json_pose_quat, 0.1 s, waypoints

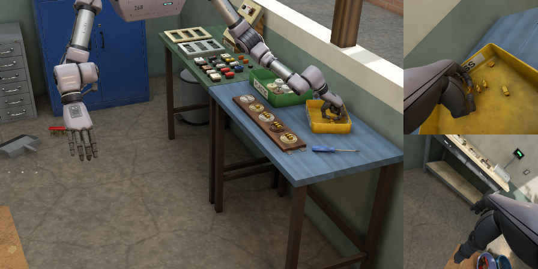R 592 -425 998, 0 0 -100, 100 0 0, 96, tips 15 -12 123, 26 105 124, 5 106 125, -16 106 122, -40 102 103. L 454 649 770, 0 0 -100, -47 -88 0, 2, tips 13 -34 108, 22 -57 109, 5 -45 63, -12 -43 56, -28 -40 51. Base. Camera 1955 -669 1820, -78 36 -50, 42 91 0
{"right": {"position": [0.592, -0.425, 0.998], "rotation": [0.000, 0.707, 0.707, 0.000], "gripper": 0.096, "thumb": [0.015, -0.012, 0.123], "index": [0.026, 0.105, 0.124], "middle": [0.005, 0.106, 0.125], "ring": [-0.016, 0.106, 0.122], "little": [-0.040, 0.102, 0.103]}, "left": {"position": [0.454, 0.649, 0.770], "rotation": [0.001, 0.970, -0.244, 0.001], "gripper": 0.002, "thumb": [0.013, -0.034, 0.108], "index": [0.022, -0.057, 0.109], "middle": [0.005, -0.045, 0.063], "ring": [-0.012, -0.043, 0.056], "little": [-0.028, -0.040, 0.051]}, "base": [0.000, 0.000, 0.000]}

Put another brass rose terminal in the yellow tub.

{"left": {"position": [0.453, 0.648, 0.770], "rotation": [0.001, 0.971, -0.240, 0.001], "gripper": 0.000, "index": [0.022, -0.056, 0.109], "ring": [-0.012, -0.043, 0.055], "little": [-0.027, -0.039, 0.052]}}
